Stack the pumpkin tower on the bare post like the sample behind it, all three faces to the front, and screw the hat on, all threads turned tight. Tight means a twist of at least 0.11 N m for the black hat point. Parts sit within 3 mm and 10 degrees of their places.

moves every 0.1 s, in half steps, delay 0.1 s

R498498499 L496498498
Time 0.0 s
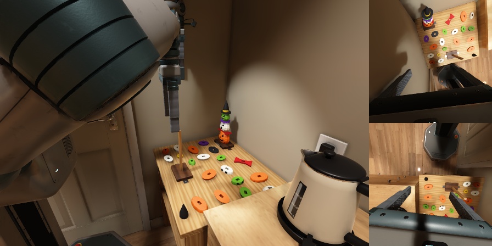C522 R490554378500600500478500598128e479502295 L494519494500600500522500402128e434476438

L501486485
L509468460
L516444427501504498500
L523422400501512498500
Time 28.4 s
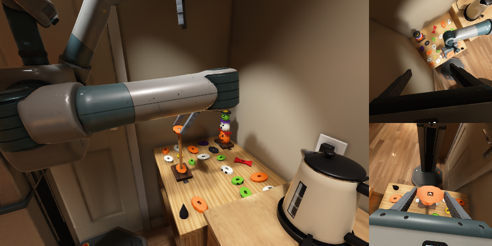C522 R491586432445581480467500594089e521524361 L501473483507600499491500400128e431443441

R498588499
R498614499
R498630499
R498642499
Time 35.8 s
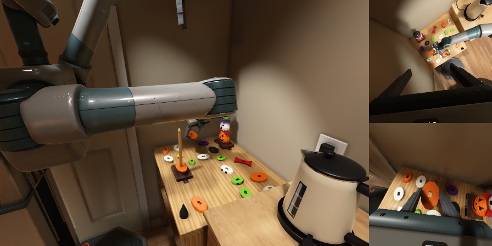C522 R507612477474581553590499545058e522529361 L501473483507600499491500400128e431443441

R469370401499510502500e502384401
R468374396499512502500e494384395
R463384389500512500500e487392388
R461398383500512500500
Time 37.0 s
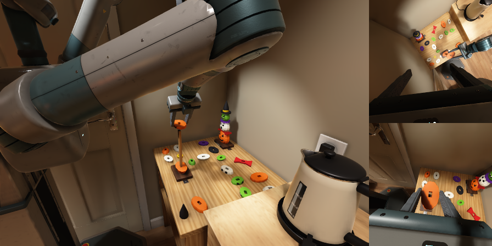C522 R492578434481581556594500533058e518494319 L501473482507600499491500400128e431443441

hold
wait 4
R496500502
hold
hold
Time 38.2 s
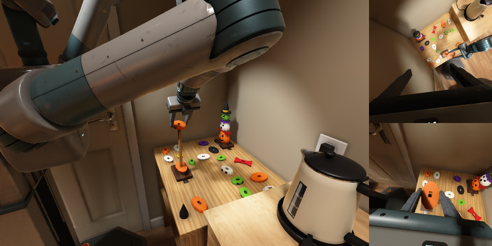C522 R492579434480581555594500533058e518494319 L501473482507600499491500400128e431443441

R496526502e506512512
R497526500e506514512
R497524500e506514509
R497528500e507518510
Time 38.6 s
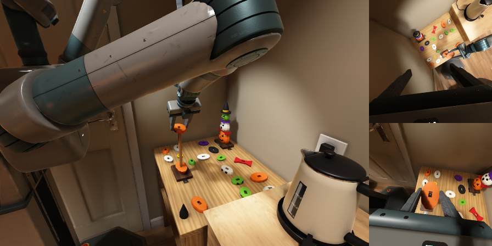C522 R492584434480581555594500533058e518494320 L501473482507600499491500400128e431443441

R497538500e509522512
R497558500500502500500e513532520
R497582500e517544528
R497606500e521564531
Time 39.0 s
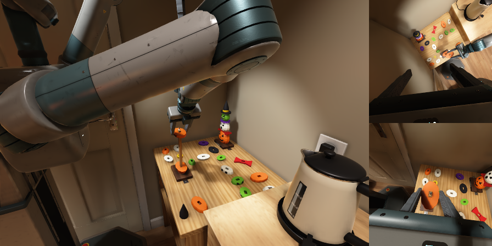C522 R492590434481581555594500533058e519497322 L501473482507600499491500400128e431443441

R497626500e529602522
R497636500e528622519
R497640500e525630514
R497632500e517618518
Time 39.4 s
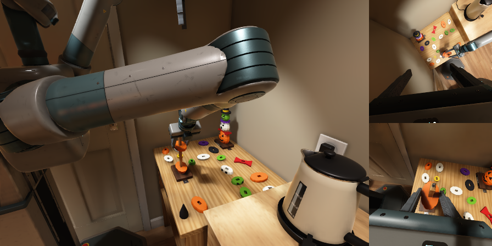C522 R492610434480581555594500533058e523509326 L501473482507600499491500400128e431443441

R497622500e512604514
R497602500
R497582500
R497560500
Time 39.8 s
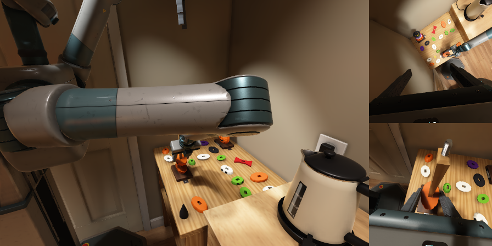C522 R492628434480581555595500533058e525527328 L501473482507600499491500400128e431442441

R497538500
R497520500
R497508500500500500510
hold
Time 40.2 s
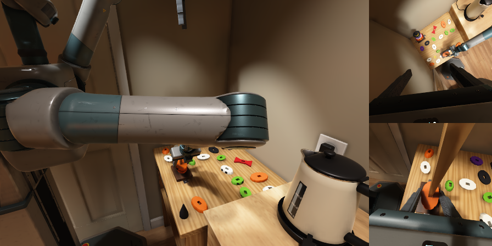C522 R492635435481581555595500533058e525534329 L501473482507600499491500400128e431442440

hold
hold
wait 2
R516482482e499492474
R535464464501502498500
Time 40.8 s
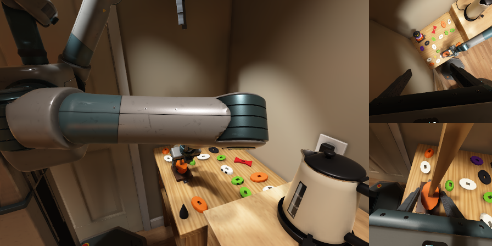C522 R492635434481581555595500533068e525534329 L501473482507600499491500400128e431442440

R568446443501512498500
R594438435501524498500
R617446438498542499500e486466406
R629458449497558500504e485490414
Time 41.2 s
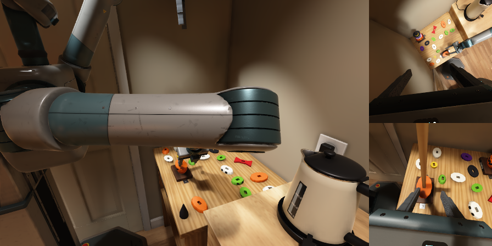C522 R503628426485581557597500526068e525530318 L501473482507600499491500400128e431443441

R635476467497572500500e488520436
R640494483498580499500e491546463
R641508496498584499500e496560485
R643518503498586499500e502562511
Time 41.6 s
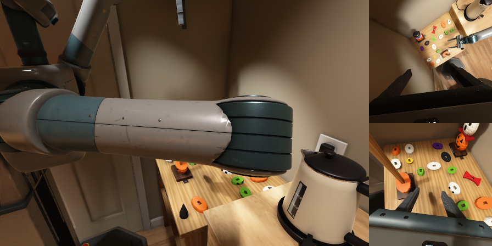C522 R524624421506582557599500489072e522530307 L501473482507600499491500400128e431443441

R642522504500586497500e504562531
R642526504500586497500e506558545
R642528502500586497500
R641530499500586500500
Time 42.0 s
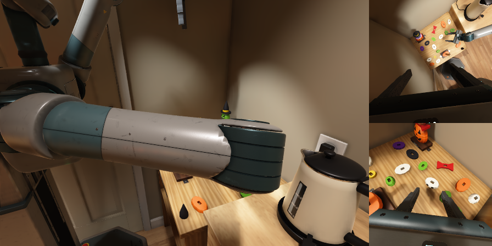C522 R547628421530582548584500446072e523539309 L501473482507600499491500400128e431443441

R639532495500586500500e506552582
R639534492498582499500e504546591
R640534490498574499500e503536595
R639534492498562499500
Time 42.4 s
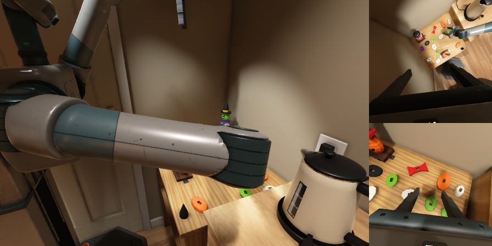C522 R569633420547583530553500415072e524547320 L501473482507600499491500400128e431443441

R624528496498544499500
R604520501500528500500
R568508503
R535502504
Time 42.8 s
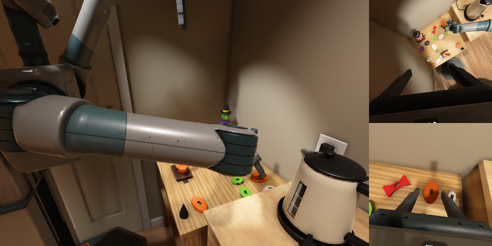C522 R588638420553583517531500405072e524551332 L501473482507600499491500400128e431443441

R510500503500502497500
hold
hold
R499498502
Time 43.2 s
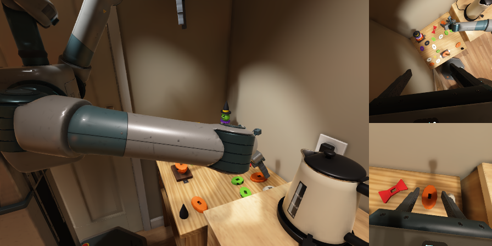C522 R591638420554583516529500404072e523552335 L501473482507600499491500400128e431443441

R499500502
R499512502
R500526500
R498536499
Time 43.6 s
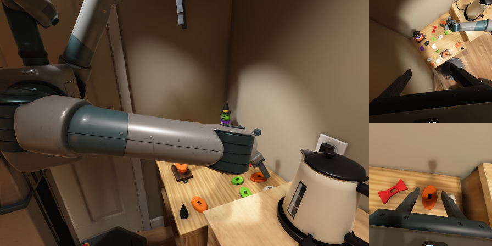C522 R591640420554583516529500404072e523553336 L501473482507600499491500400128e431443441

R497536500500500500500
R497528500
R497518500
R497508500
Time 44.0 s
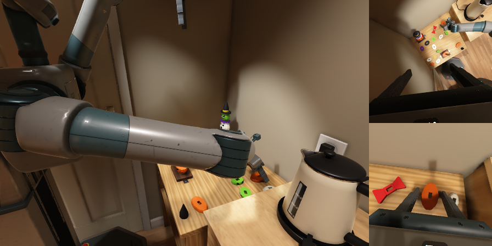C522 R592645420554583516529500404072e523556337 L501473482507600499491500400128e431443441

hold
hold
hold
R498498499500500500480
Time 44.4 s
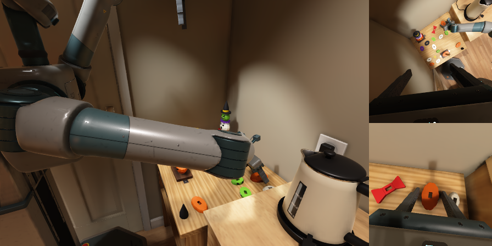C522 R591646420554583516529500404072e522557337 L501473482507600499491500400128e431443441

hold
hold
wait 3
R492466501
R483432502500498500500e510458487
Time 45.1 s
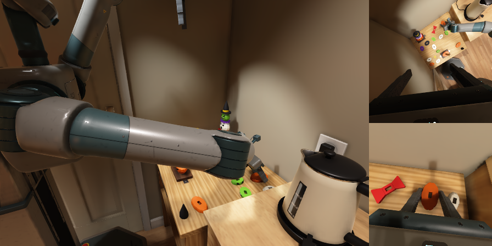C522 R592646420554583516529500404058e522557337 L501473482507600499491500400128e431443441

R462392507500490500500e514432465
R440370510500478500500e514418448
R415364513499462502500e510416430
R398366516499446502500e507414425
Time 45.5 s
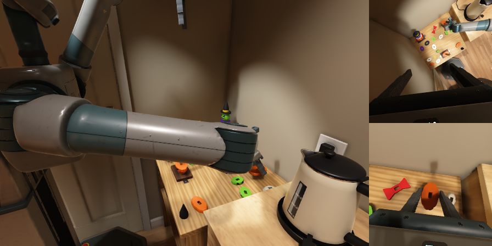C522 R587634421553583519533500406058e524549332 L501473482507600499491500400128e431443441

R384376518499434502500
R376384519499426502500
R370392520499422502500
R366396522499422502500
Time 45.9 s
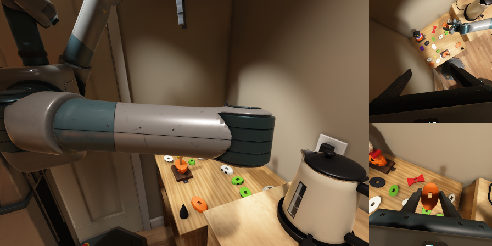C522 R571614423545583533560499420058e525536320 L501473482507600499491500400128e431443441

R363400522500420500500e490440450
R360404522502420501500e490444460
R358408523502420501500e490444473
R356412524500420503500e493454480
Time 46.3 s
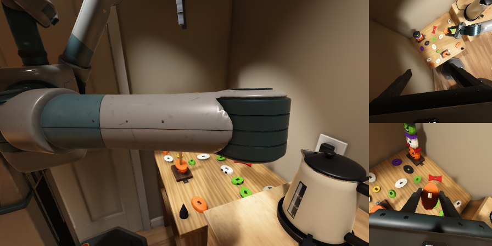C522 R551599426528583548587499451058e523526310 L501473482507600499491500400128e431443441

R354416525500420500500
R350422527500420500500
R344432527502422501500
R340444527502428501500
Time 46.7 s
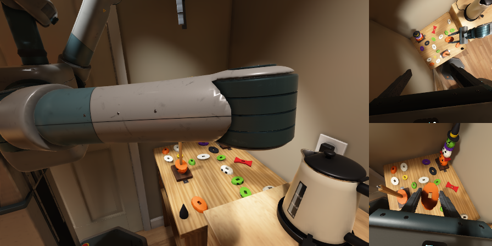C522 R530586429506583555600499491058e522519308 L501473482507600499491500400128e431442440

R341458525500440503500e505486539
R345472523502452501500e505484546
R366486519500468500500e506488542
R393498512500482500500e505494534
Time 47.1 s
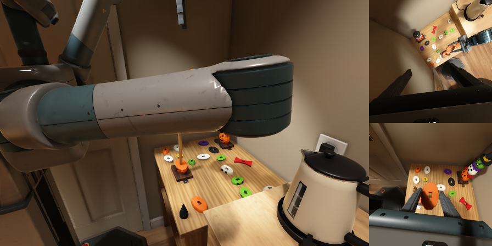C522 R506579433486583554597500525058e523517313 L501473482507600499491500400128e431443441

R431502508e504498525
hold
hold
hold
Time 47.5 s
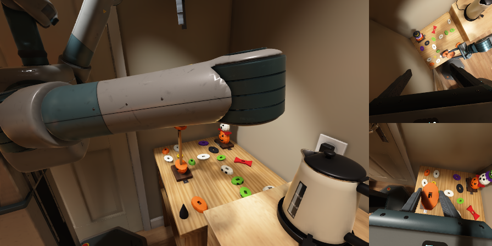C522 R492579435482583553595499532058e523515317 L501473482507600499491500400128e431443441

hold
hold
R496508499
R494518501
R496526499
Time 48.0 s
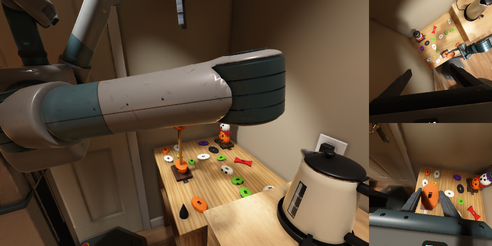C522 R492579435482583553595500533058e523516317 L501473482507600499491500400128e431443441

R497528500
R497526500
R497524500
R497526500
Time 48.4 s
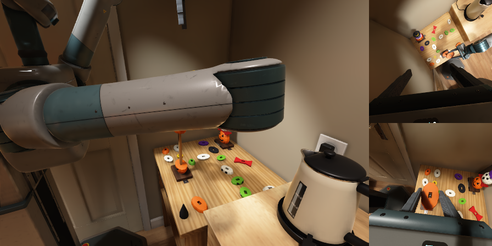C522 R492584435482583553595500533058e524518317 L501473482507600499491500400128e431443441

R497534500
R497554500
R497576500e504546508
R497600500e505560506
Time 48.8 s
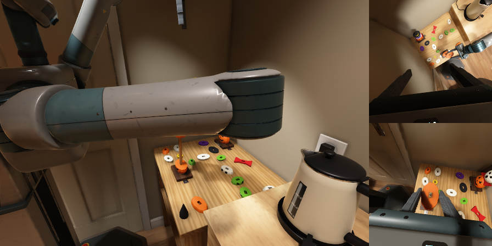C522 R492590435482583553595500533058e524522318 L501473482507600499491500400128e431443441

R497618500e504572511 Le507506510
R497628500e502584511
R497632500e500586510
R497626500e497584510
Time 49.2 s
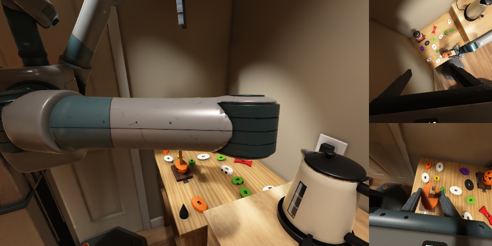C522 R492608435482583553594500533058e525532319 L501473482507600499491500400128e431443441

R497614500e496576509
R498594499e494562511
R497576500
R498554499
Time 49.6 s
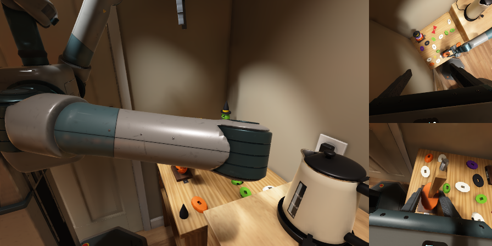C522 R492626435482583553595500533058e524544320 L501473482507600499491500400128e431443441

R497536500
hold
R497508500500500500510
hold
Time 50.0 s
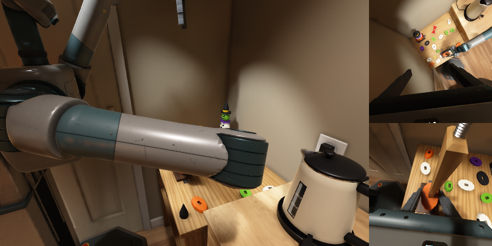C522 R492632435482583553595500533059e524549321 L501473482507600499491500400128e431443441

hold
hold
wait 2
R506482475497510498500
R513466450490524497500
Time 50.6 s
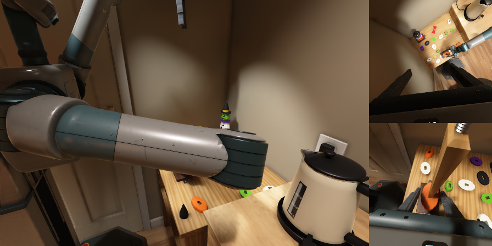C522 R492632435482583553595500532068e523549321 L501473482507600499491500400128e431443441

R518450433481548496500e495496451
R517444428472570497500e495500476
R515444434466588499500e503492510
R515444441463598502500e509476544
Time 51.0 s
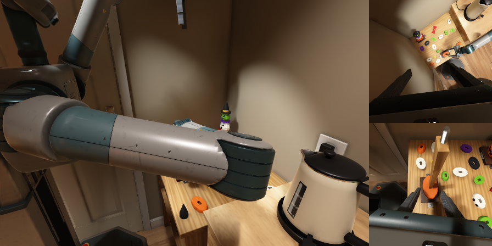C522 R494625425496588547600501508068e523548315 L501473482507600499491500400128e431443441

R514444448461602505500e515464564
R512446451462602511500e513456572
R510448450462602517500
R508454446466602522500
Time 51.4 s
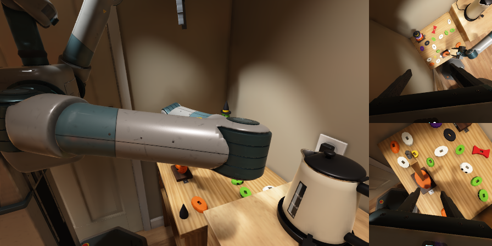C522 R497617417512596526589501455068e524544322 L501473483507600499491500400128e431443441

R512466441468602526500
R514480435473602530500
R517498438477602533500e498504466
R519514439482602537500e494516448
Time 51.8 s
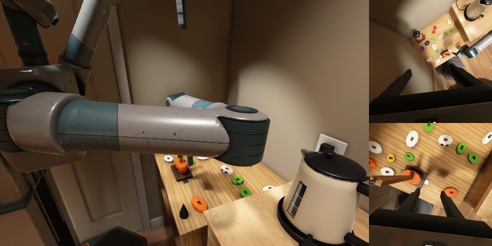C522 R499612408506600504553501415068e525540326 L501473482507600499491500400128e431443441

R518530446488602539500
R519540452495602539500
R518548456500602540500
R519554459505602539500
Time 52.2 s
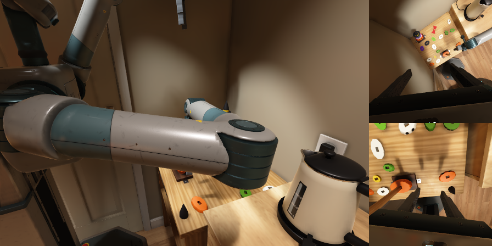C522 R503617399485599501500501400068e524543316 L501473482507600499491500400128e431443441

R519556462509602537500
R519558462515602534500
R523562457520600530500e438548366
R525566451522594527500e429540361
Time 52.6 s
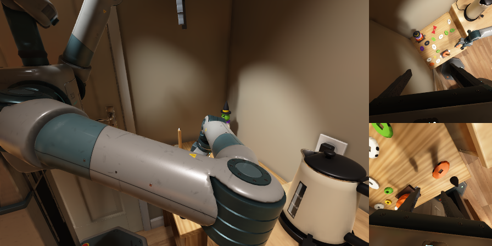C522 R506626393471594519447500415068e518552299 L501473482507600499491500400128e431443441

R527568448520576520500
R526564449515556514500
R519546462510532507500
R511526478
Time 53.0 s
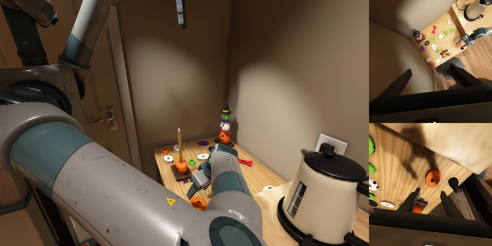C522 R510636385472587540418500443068e508558280 L501473482507600499491500400128e431443441

hold
hold
hold
hold
R496512499
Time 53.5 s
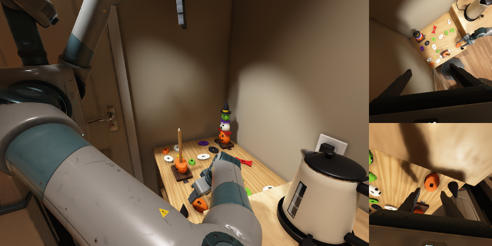C522 R511639383473587542416500446068e505559276 L501473482507600499491500400128e431443441

R496526499
R497536500
R497536500
R499528502
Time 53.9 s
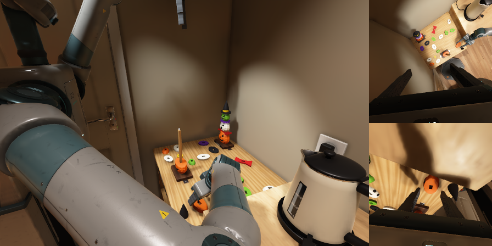C522 R511642383473587542416500446068e505560276 L501473482507600499491500400128e431443441

R497520500
hold
R497504500
hold
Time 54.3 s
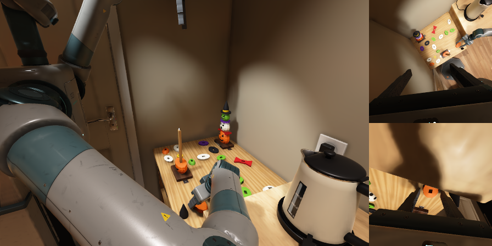C522 R511646383473587542416500446068e505562277 L501473482507600499491500400128e431443441

R499498502500500500481
hold
hold
hold
